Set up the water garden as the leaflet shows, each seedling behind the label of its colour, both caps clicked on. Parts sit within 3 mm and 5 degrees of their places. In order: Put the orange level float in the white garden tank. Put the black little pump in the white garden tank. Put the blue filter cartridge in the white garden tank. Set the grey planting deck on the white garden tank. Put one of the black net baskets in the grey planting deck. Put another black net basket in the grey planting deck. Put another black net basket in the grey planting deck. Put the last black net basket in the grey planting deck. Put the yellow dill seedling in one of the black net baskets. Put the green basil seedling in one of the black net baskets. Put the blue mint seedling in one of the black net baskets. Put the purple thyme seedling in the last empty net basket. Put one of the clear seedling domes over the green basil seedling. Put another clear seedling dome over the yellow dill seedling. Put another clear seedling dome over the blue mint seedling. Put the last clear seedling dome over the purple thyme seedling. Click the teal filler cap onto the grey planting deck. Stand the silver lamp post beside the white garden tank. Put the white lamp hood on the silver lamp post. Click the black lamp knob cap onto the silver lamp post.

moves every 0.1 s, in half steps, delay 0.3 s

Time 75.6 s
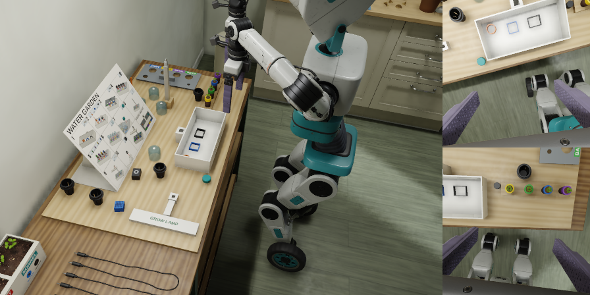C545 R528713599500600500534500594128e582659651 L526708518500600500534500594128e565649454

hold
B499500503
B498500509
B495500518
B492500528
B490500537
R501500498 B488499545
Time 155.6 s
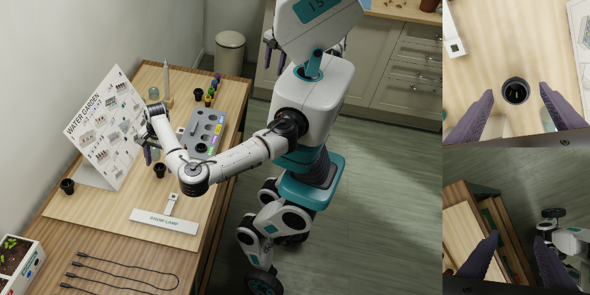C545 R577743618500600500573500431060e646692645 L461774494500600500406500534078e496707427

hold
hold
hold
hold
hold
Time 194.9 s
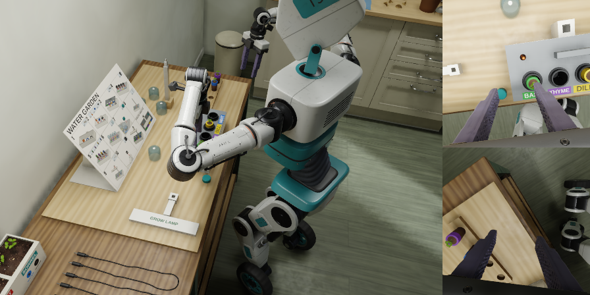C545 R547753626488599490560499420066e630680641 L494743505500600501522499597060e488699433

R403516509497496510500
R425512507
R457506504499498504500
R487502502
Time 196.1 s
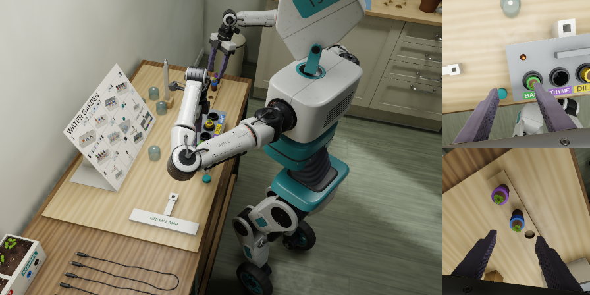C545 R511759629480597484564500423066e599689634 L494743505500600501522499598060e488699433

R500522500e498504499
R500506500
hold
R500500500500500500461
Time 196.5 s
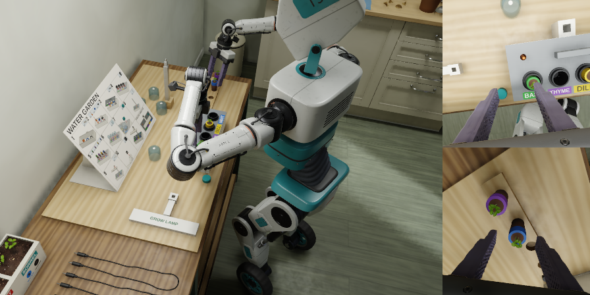C545 R511770629480597484564500423066e598694634 L494743505500600501522499598060e488699433

hold
hold
hold
hold
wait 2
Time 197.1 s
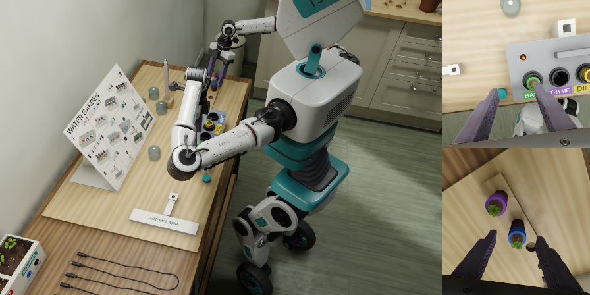C545 R511770629480597484564500423058e598694634 L494743505500600501522499598060e488699433

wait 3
R500472500
R500444492
R499444454500494500500
R499458412500486500500
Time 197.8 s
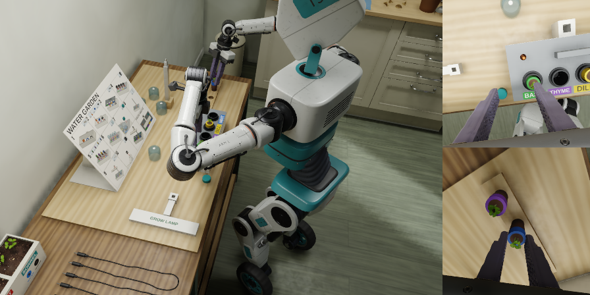C545 R511770629480597484564500423029e598694634 L494743505500600501522499598060e488699433

R497464391500482500500
R498464389500482500500
R499464387500482500500
R499462387498482499500e472470475
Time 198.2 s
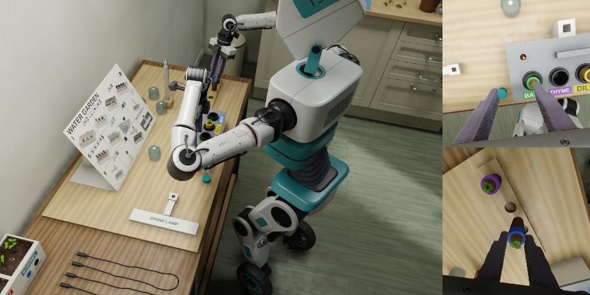C545 R511760619481597483568500426029e599688633 L494743505500600500522499598060e488699433

R499464387498482499500e467470469
R498468389498482499500e464474466
R499472387498482499500
R498478389500482500500
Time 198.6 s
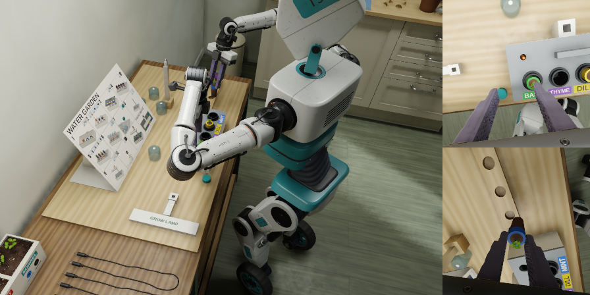C545 R511751594483597481577501436029e594681629 L494743505500600500522499598060e488699433

R498490403500484500500
R500500425498488501500
R499502460498494501500
R500502487
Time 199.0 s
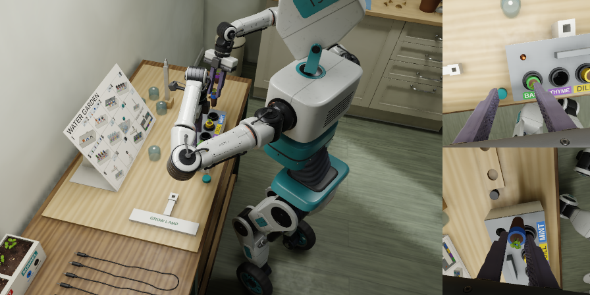C545 R510745570487597479585500448029e585676620 L494743505500600500522499598060e488698433

hold
hold
R501524502
R501550502501500498500
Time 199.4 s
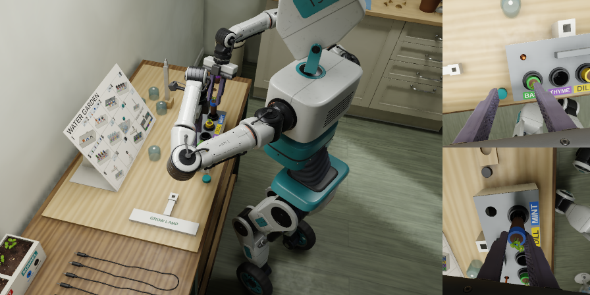C545 R510745559487597477588500452029e581676616 L494743505500600501522499598060e488698433

R499560502
R500556500
R500546500
R500530500
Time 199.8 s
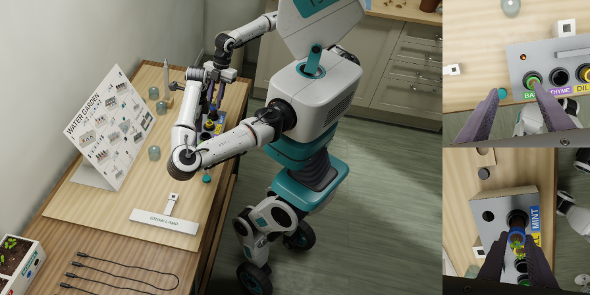C545 R510753559488597477588500452029e580679617 L494743505500600501522499598060e488698433

R499514502
hold
hold
hold
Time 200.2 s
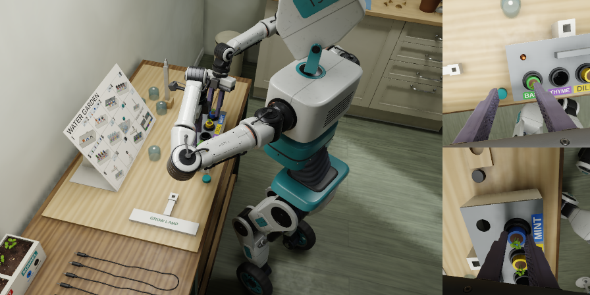C545 R510761559488597477588500452029e579684617 L494743505500600501522499598060e488698433

R500500500500500500517
hold
hold
hold
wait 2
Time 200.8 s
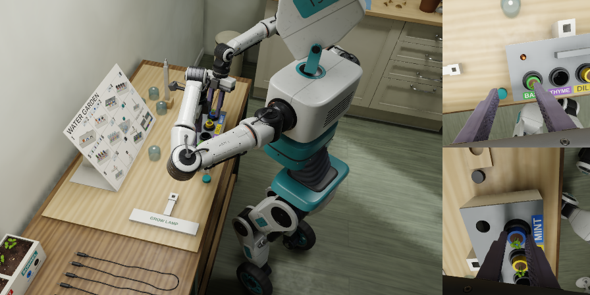C545 R510761560488597477588500452042e579684617 L494743505500600501522499598060e488698433

hold
hold
R500472500 L476480491
R500446508500502500520 L448458480
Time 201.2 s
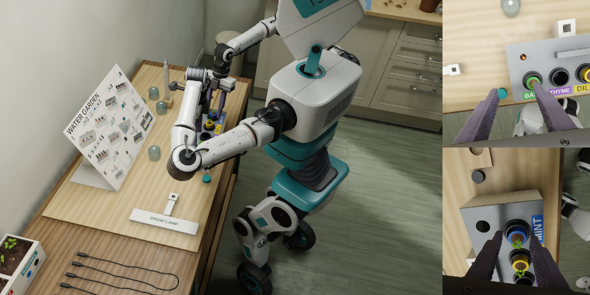C545 R510761560488597477588500452046e579684617 L494743505500600501522499598060e488698433

R502454549504510499500 L428444474
R504478583507516496500e515488513 L423440473e500488500
R505494581506516495500e526488518 L438450477e500476500
R504502557503512497500 L457466483e504476499
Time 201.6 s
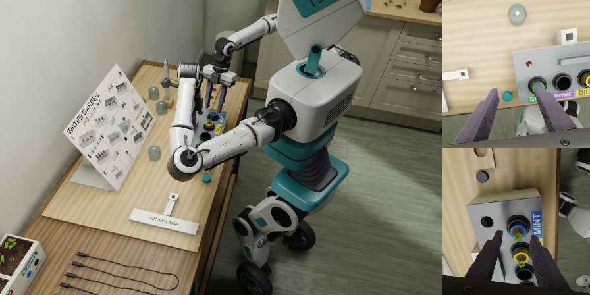C545 R510754561488597478587500451046e580681618 L487737502501600501522499598060e489698432

R503504545502510499500 L468474488e504476499
R502504542505510497500 L468476488e504474501
R503504545505510497500 L468474488e504474499
R503506566505514497500 L462470487499500502500e506466500
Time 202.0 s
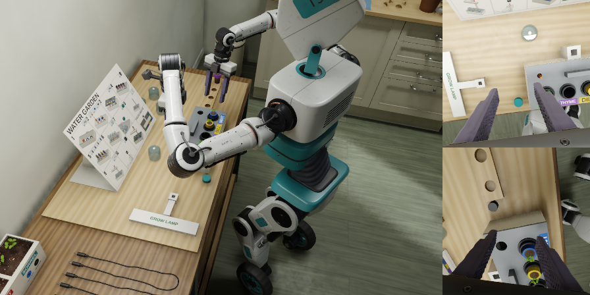C545 R511753577488598483581500442066e585678622 L474727497501600501522499598060e490694432

R505510595506520495500 L453464484e505462504
R507512615506524493500 L462470487e506470502
R508510619509526492500 L483488493
R509510617509526492500 L497498497499500502500
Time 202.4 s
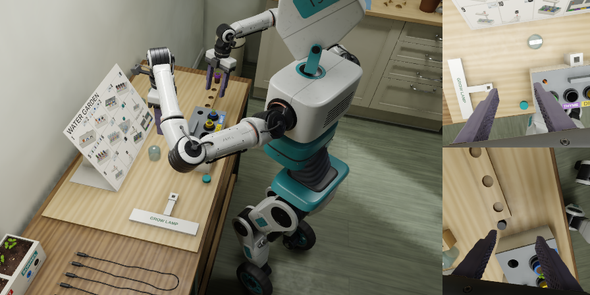C545 R512754590489599488575500434066e588678624 L466721494501600501522499597060e491688432

R509512617507526492500
R509512617507526492500
R509510617507526492500
R506508604507522492500
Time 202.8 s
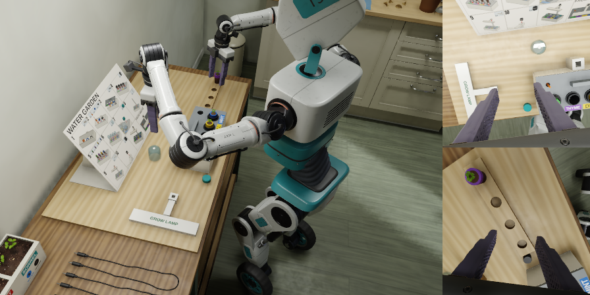C545 R514757616493600494561500420066e592680628 L463718493500600500522500598060e491684432

R506508585506518493500
R505506554504512495500
R502502521
hold
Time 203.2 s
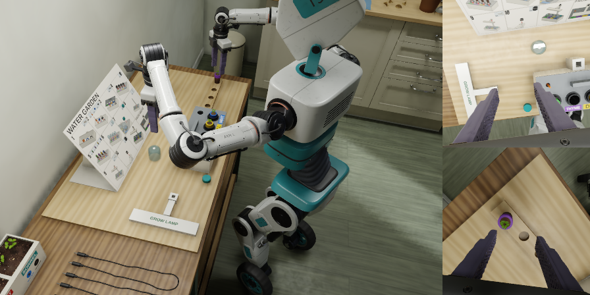C545 R515759641499600499545499411066e590685628 L463718493500600500522500598060e491684432

hold
R498500499502500501500
hold
R500506500
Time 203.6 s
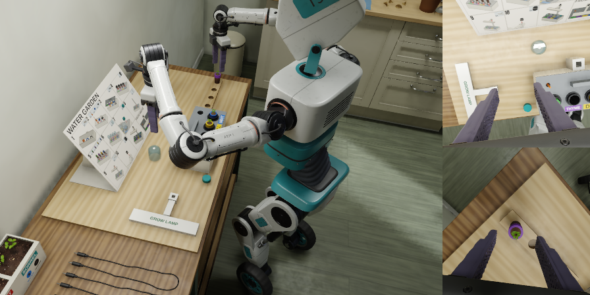C545 R516759645501600500542499409066e588687626 L463718493500600500522500598060e491684432

R499532502
R498556501499500502500
R498556499
R500542500
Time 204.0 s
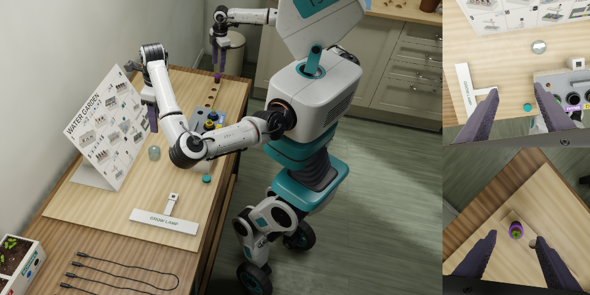C545 R516760645500600500542500409066e588687626 L463718493500600500522500598060e491684432

R500522500
hold
hold
R500500500500500500461
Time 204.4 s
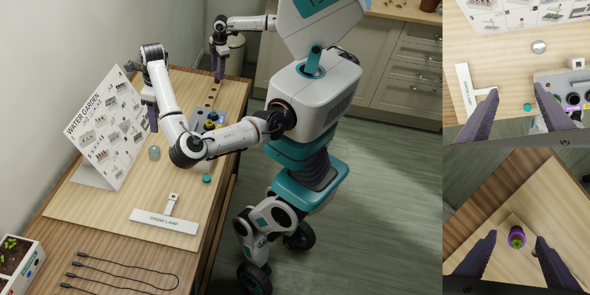C545 R516771646500600500542500409066e588692627 L463718493500600500522500598060e491684432

hold
hold
hold
hold
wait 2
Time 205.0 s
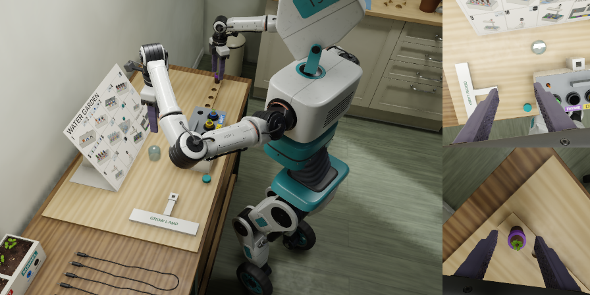C545 R516771646500600500542500409051e588693627 L463718493500600500522500598060e491684432

hold
R500470500
R505444497
R534442489e546450520
R568456481
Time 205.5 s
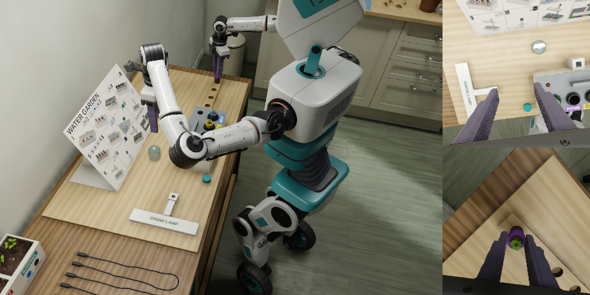C545 R516771646500600500542500409029e588693627 L463718493500600500522500598060e491684432

R585462475500500500500
R583464473
R570470477
R553478483
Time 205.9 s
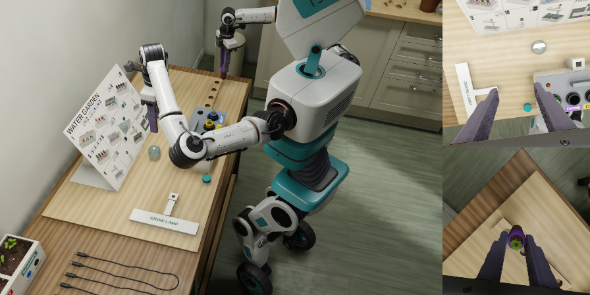C545 R525759643499600501542501409029e597683632 L463718493500600500522500598060e491684432

R530490490
hold
R502500501
R500500500
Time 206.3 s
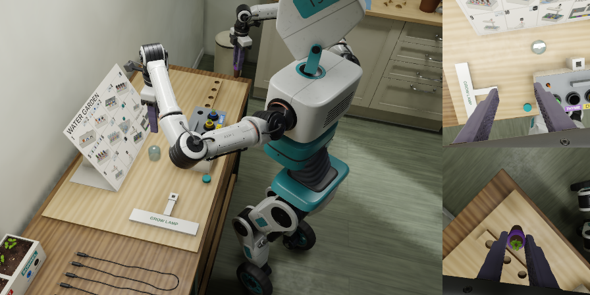C545 R539753638499600501542501409029e613677637 L463718493500600500522500598060e491684432

hold
B500500505
B500500513
B500500523
L501500498 B500500532
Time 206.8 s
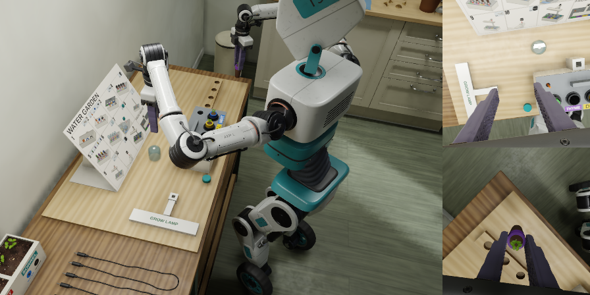C545 R539753638499600500542501409029e614677637 L463718493500600500522500598060e491684432

R498500499 B500500540
L501500498 B500500548
B500500555
B500500561
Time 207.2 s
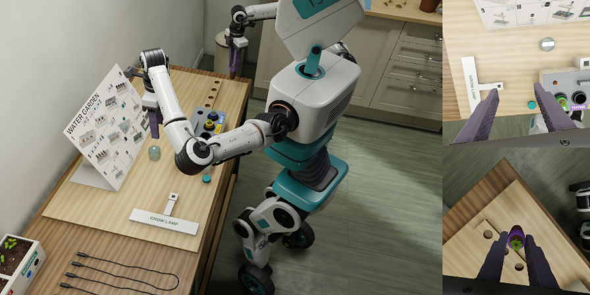C545 R531753634499600500548500412029e606677637 L464718484500600500516500599060e497684425

R499500498 B500500567
L501500498 B500500572
B500500575
R500498500 B500500578
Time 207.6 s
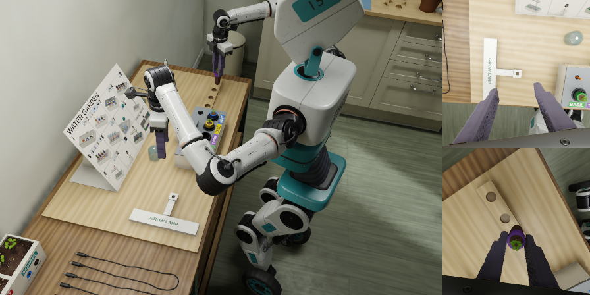C545 R512753620500600500562500421029e585677636 L471718461500600500499500600060e513684408

B500500579
B500500580
B500500579
B500500577
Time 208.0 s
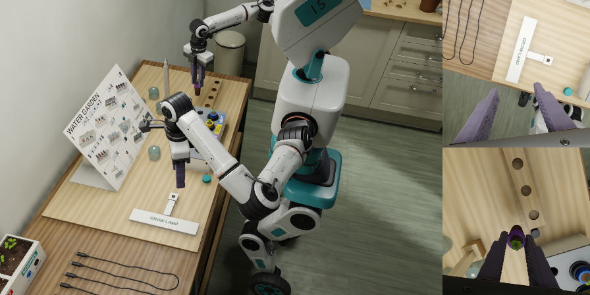C545 R490753596500600500578500437029e557677629 L487718432500600500476500597060e540685391

B500500574
B500500570
B500500565
B500500559
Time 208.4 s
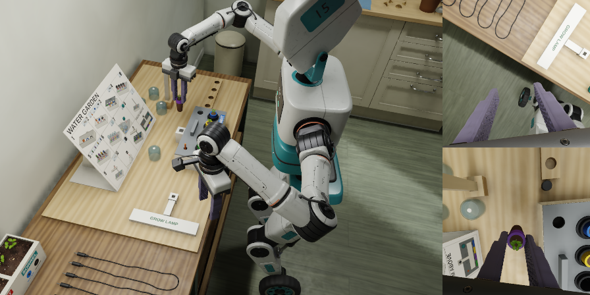C545 R473753567500600500591500458029e531677615 L510718407499600500453499589060e571685379

B500500552
B500500545
R499500502 L498500501 B500500537
B500500528
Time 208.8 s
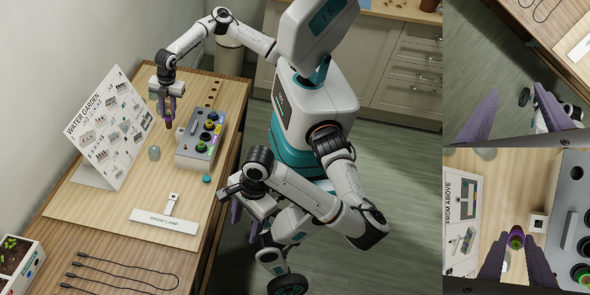C545 R465753539500600500597500478029e512677598 L533718390499600500436499577060e599685376

R499500502 B500500519
B500500510
R501500502 L498500501
hold
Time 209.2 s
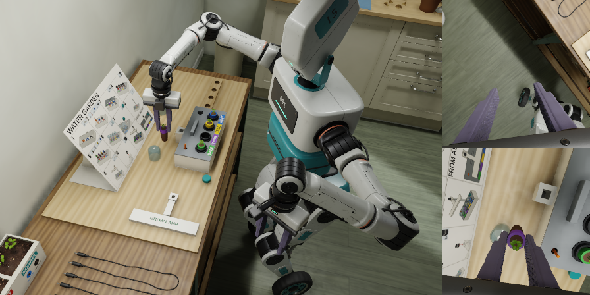C545 R463753523500600500599500489029e502677587 L548718383499600500428499569060e615684376

hold
hold
hold
R532482505500480500500
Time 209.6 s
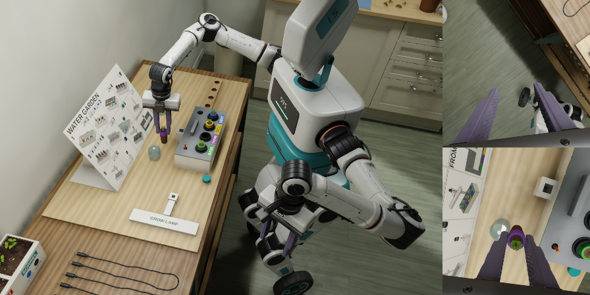C545 R463753521499600500600500491029e501677586 L550718382500600500427500568060e617684376

R566464511500458500500
R590450514500442500500
R602450516501432498500
R609470518501428498500e525486543
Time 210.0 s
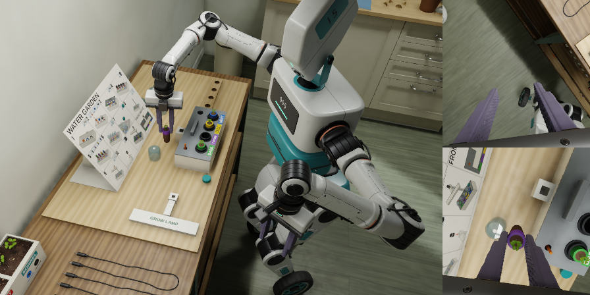C545 R467751522499600499600501502029e502676587 L550718382500600500427500568060e617684376

R609494518501428498500e520494537
R597508517501436498500
R576514512501450498500
R542510506501472498500
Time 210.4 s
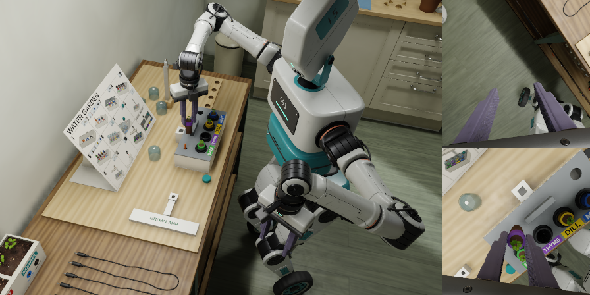C545 R490743525499600499586501550029e507672598 L550718382500600500427500568060e617684376

R515504500
hold
R500500500
R499504502501500498500
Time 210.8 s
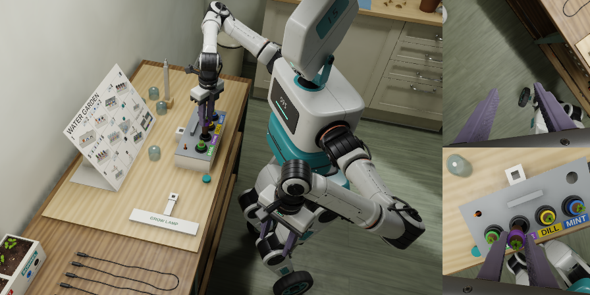C545 R503745527499600499567501574029e509673603 L550718382500600500427500568060e617684376

R502528507502500499500
R503552509502500499500
R504564507
R501564502e492520500
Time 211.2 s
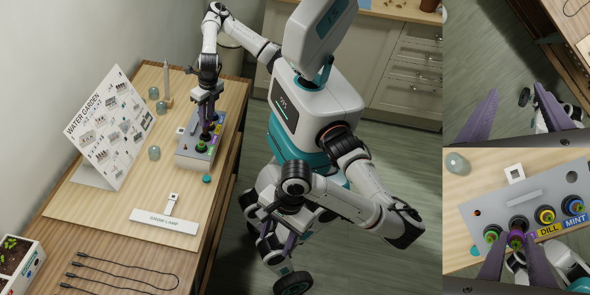C545 R503746528500600500567500574029e509673603 L550718382500600500427500568060e617684376

R500550500
R500532500
R502516501
hold
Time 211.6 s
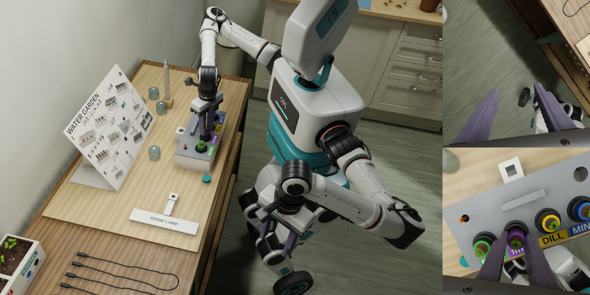C545 R504759529501600501567499574029e507678603 L550718382500600500427500568060e617684376

R500500500
hold
R500500500500500500517
hold
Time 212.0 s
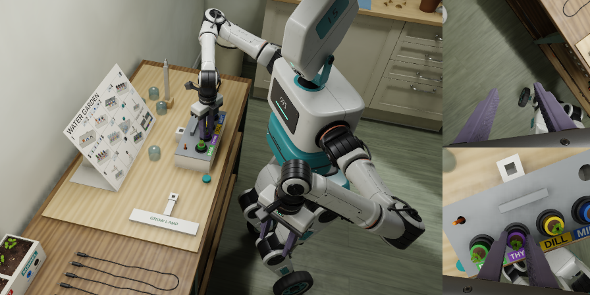C545 R504762529501600501567499574029e506680602 L550718382500600500427500568060e617684376

hold
hold
hold
hold
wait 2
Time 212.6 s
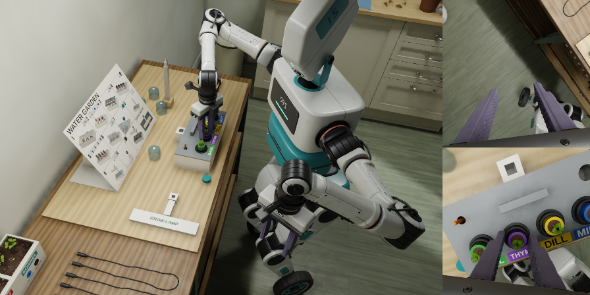C545 R504762529501600501567499574046e506680602 L550718382500600500427500568060e617684376

R500472500
R492446500500502500500
R459446492500514500500
R424464481500528500538
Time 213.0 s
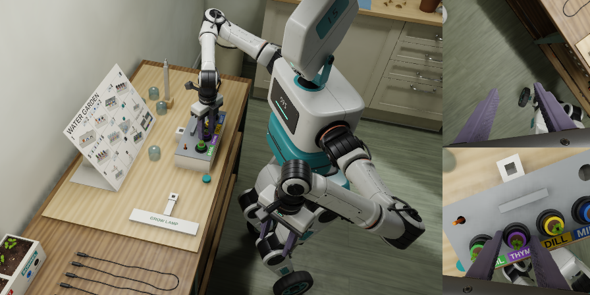C545 R504762529501600501567499574046e506680602 L550718382500600500427500568060e617684376

R403484477500536500500e486490462
R397500475500540500500
R397520475499540502500
R399540476499538502500
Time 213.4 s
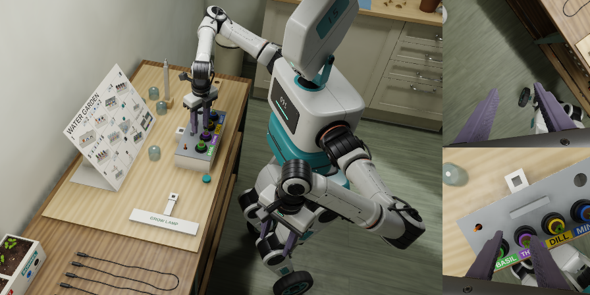C545 R495752527501600500575499566046e507677601 L550718382500600500427500568060e617684376

R401550476501536502500
R404552478501534504500
R418546480499530504500
R438536485499524502500
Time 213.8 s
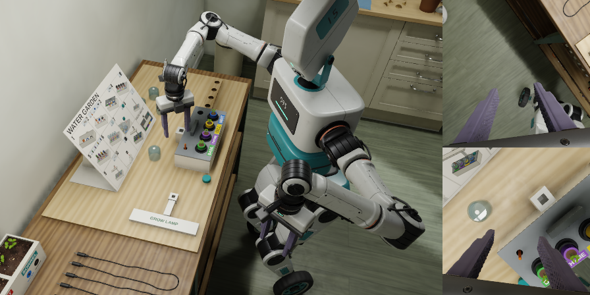C545 R473756522502600500591499541084e502679590 L550718382500600500427500568060e617684376

R467520492
R490508497
hold
R500502500499502502500
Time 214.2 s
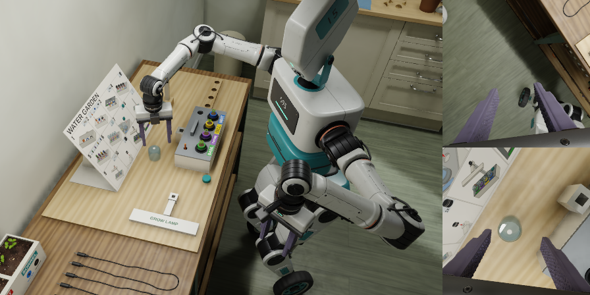C545 R455765517501600500598499520084e497686578 L550718382500600500427500568060e617684376

hold
hold
R498528501e499506498
R495554503
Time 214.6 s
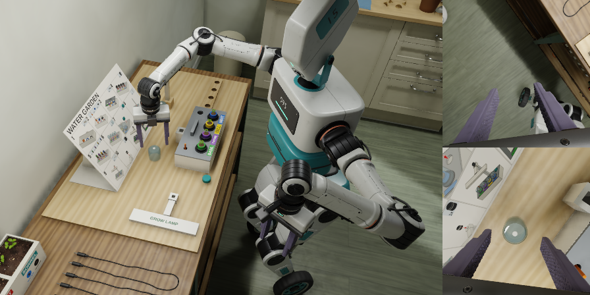C545 R454766517500600500598500518084e497687577 L550718382500600500427500568060e617684377

R496558501
R498544499
R500524500
hold
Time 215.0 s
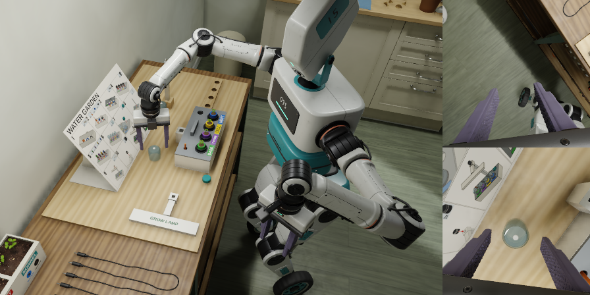C545 R453772517500600500598500518084e497689576 L550718382500600500427500568060e617684376

hold
R500498500500500500461
hold
R500500500
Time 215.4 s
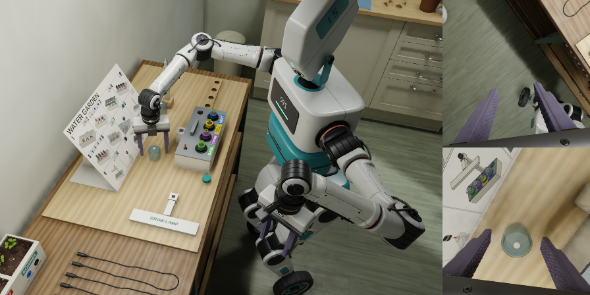C545 R453778517500600500598500518084e496692576 L550718382500600500427500568060e617684376

hold
hold
hold
hold
hold
